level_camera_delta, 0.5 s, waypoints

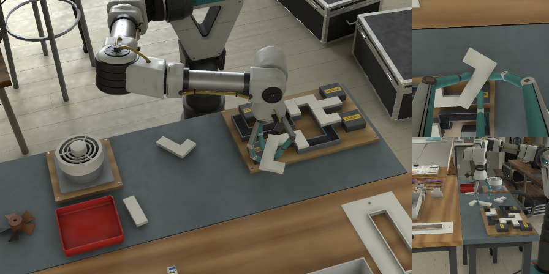R 123 1301 1267, 0 100 0, -97 0 26, 39, tips 0 -27 199, 22 13 199, -22 13 199. Camera 1372, -2 70 72, 100 3 0

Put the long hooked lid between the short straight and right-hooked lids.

R513497551500413500485t500507498i498495499m501495500
